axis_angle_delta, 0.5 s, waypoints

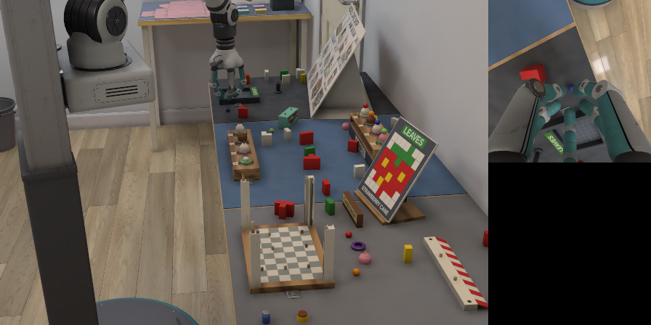R 485 358 65, 0 0 -100, 6 100 0, 28, tips 0 -22 147, 20 -6 147, 13 18 147, -13 18 147, -21 -7 146. Base. Camera -121 -1567 756, 29 86 -42, 94 -33 -3

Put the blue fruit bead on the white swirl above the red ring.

position: 0.1 0.7 -0.1; rotation: 0.78 -0.20 -0.59 0.4; gripper: 2.8; thumb: 0.0 0.0 0.0; index: 0.0 0.0 0.0; middle: 0.0 0.1 0.0; ring: 0.0 0.0 0.0; little: 0.0 0.0 0.0
base: 0.0 0.0 0.0
